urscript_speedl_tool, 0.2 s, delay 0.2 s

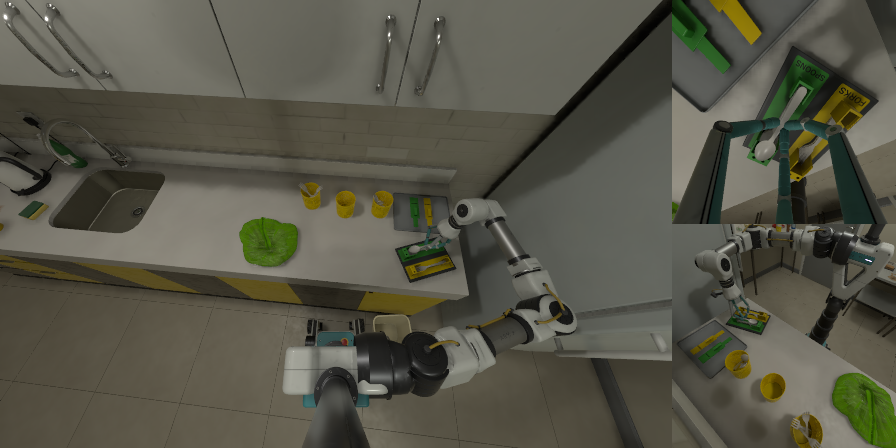R 412 945 405, -18 98 -5, 26 0 -97, 5, tips 0 -13 199, 4 4 199, -6 4 199. Base. Camera 1005, -1 88 48, 100 1 0

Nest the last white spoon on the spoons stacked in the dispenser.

speedl(in_tool([0.005, 0.001, 0.027, 0.00, 0.00, 0.00]), a=5)
rq_move(255)
set_thumb([0.000, 0.000, 0.000])
set_index([0.000, 0.000, 0.000])
set_middle([0.000, 0.000, 0.000])
set_base([0.000, 0.000, 0.00])
